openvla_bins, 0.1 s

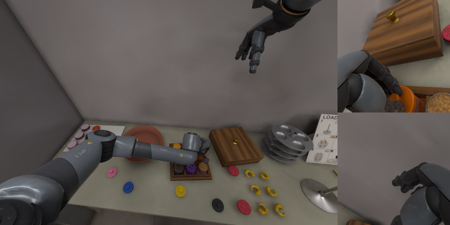R 259 -168 404, 0 74 67, 14 -67 73, 96, tips 17 -13 122, 29 106 123, 6 107 125, -18 107 121. L 189 234 698, 0 74 67, -77 43 -48, 7, tips 17 -34 123, 24 -57 124, 6 -56 124, -13 -42 57. Base. Camera 725, 0 -74 -67

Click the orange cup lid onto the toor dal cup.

128 128 128 128 128 128 255 128 128 128 128 128 128 128 128 128 128 128 128 128 132 131 128 128 128 0 128 128 128 128 128 128 128 128 128 128 128 128 128 128 128
